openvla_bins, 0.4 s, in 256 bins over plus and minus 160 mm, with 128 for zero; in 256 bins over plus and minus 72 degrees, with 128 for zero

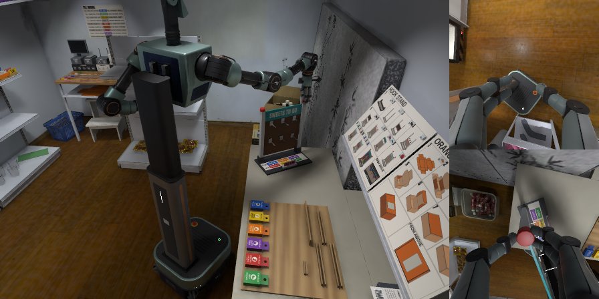R 468 -294 1700, 3 84 55, 9 54 -83, 20, tips 0 -19 145, 12 18 147, -12 19 146. L -439 -63 1779, -29 88 37, 10 -35 93, 39, tips 0 29 146, 12 -28 146, -12 -28 147. Base. Camera 1878, -3 -84 -55

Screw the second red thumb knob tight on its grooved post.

128 128 128 128 126 127 50 128 113 133 128 140 131 128 141 132 128 128 128 128 128 128 80 128 128 128 128 128 128 128 128 128 128 128 128
